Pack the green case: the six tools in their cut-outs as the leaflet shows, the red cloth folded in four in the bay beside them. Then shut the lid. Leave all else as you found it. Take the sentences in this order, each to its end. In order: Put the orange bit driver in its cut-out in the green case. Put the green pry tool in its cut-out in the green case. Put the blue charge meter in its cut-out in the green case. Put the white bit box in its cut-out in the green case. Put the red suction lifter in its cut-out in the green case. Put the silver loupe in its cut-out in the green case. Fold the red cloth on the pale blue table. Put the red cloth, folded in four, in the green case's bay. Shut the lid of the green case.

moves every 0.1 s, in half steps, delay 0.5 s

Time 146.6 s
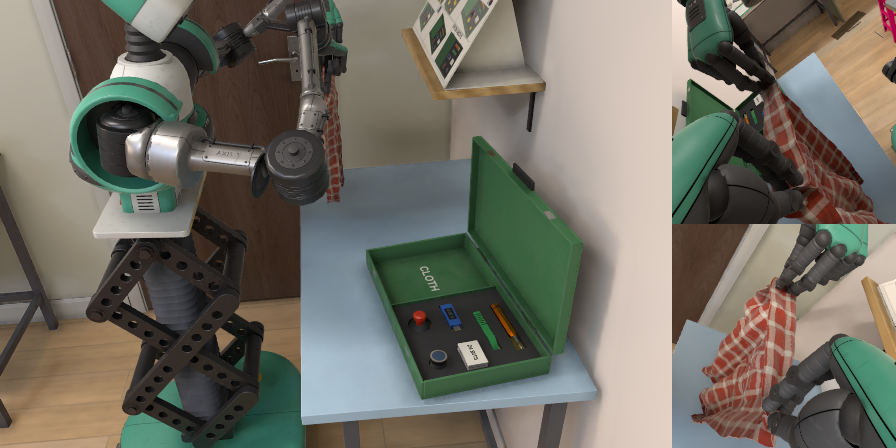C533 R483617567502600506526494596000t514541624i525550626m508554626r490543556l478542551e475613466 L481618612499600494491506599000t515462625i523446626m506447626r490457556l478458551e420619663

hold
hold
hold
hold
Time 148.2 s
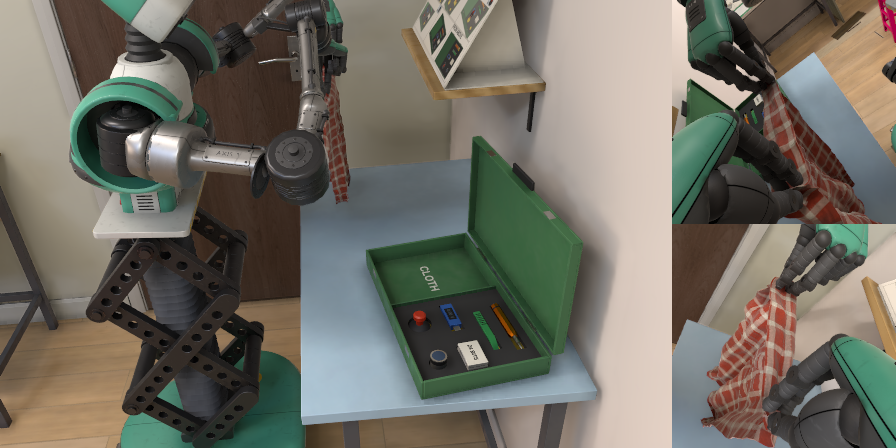C533 R483617567502600506526494596000t514541624i525550626m508554626r490543556l478542551e475613466 L481618612499600494491506599000t515462625i523446626m506447626r490457556l478458551e420619663

hold
hold
hold
hold
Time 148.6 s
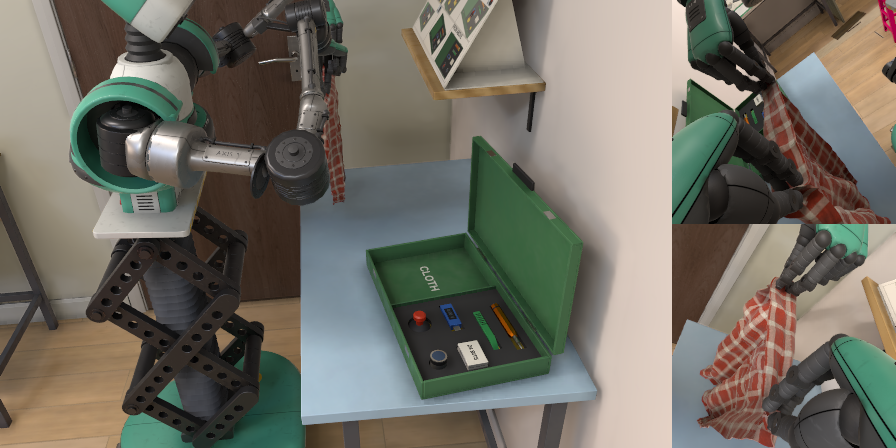C533 R483617567502600506526494596000t514541624i525550626m508554626r490543556l478542551e475613466 L481618612499600494491506599000t515462625i523446626m506447626r490457556l478458551e420619663

hold
hold
hold
hold
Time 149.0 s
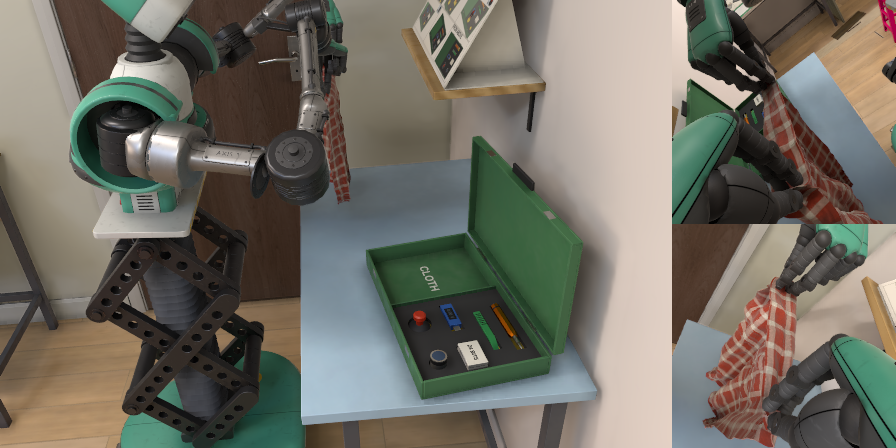C533 R483617567502600506526494596000t514541624i525550626m508554626r490543556l478542551e475613466 L481618612499600494491506599000t515462625i523446626m506447626r490457556l478458551e420619663

hold
hold
R492504498498500502500 L492500506498496500500
R480504498498502504500 L480502505496494502500e458478515
